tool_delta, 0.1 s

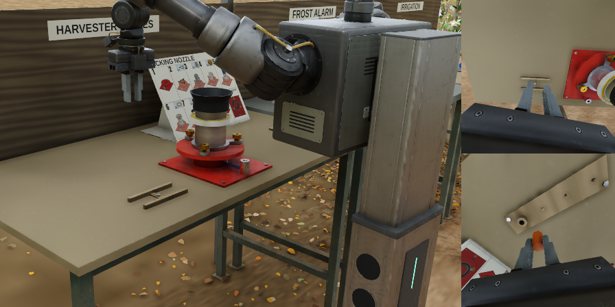R 215 473 1888, -15 99 -9, 55 1 -83, 20. L -244 315 1348, 0 100 0, 76 0 64, 20. Base. Camera 565, 1 33 95, 100 -3 0

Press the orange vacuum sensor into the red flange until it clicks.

R472546491499500501480 L500500500 B500500500
